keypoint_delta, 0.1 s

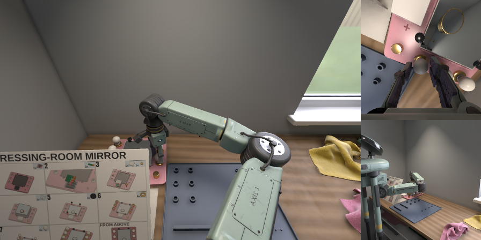R -95 484 434, 0 100 0, -46 0 89, 42. Base. Camera 549, 0 56 83, 100 0 0

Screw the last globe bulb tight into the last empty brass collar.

R500500500524500522476500478 B500500500
